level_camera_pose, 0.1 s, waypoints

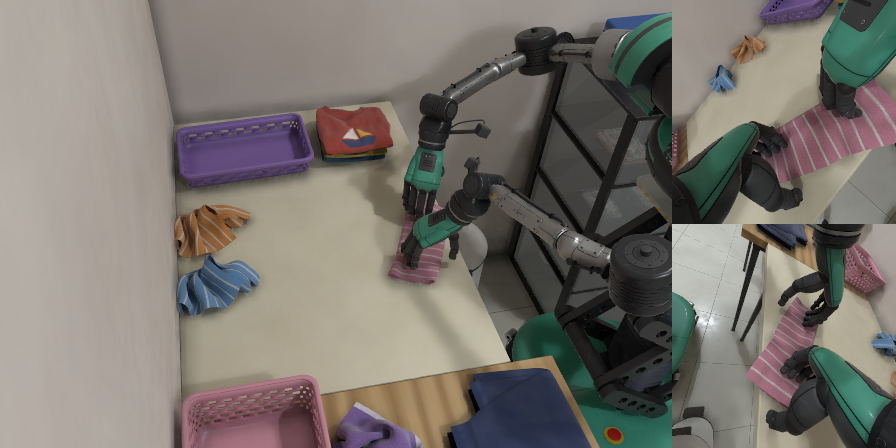R 213 988 1097, 7 98 20, -31 21 -93, 56, tips 15 11 124, 21 82 125, 4 82 125, -13 83 122, -27 85 109. L 205 988 931, 16 99 -2, 98 -16 -11, 62, tips 15 -9 124, 22 -86 126, 4 -85 125, -13 -85 122, -28 -88 109. Base. Camera 1772, 0 69 72, 100 0 0
R553747524507598520469521407056t500500500i500500500m500500500r500500500l500500500 L551747483516599498598484489062t500500500i500500500m500500500r500500500l500500500 B500500500

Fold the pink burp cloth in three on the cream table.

R554747523506598521477522405057i500502500 L555747481517599500599483497061i500501499l501499500
